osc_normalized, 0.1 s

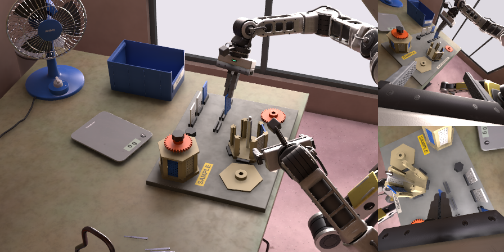R 452 -364 841, 29 40 -87, 81 -58 0, 3. L 407 69 987, -4 -87 -50, -98 -7 21, 110. Base. Camera 774 1216 2006, -10 -77 -63, -99 13 -1

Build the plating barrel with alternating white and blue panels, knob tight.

[-0.026, 0.128, 0.063, -0.001, 0.001, -0.118, 1.00, 0.000, 0.000, 0.000, 0.000, 0.000, 0.000, -1.00, 0.000, 0.000, 0.000]
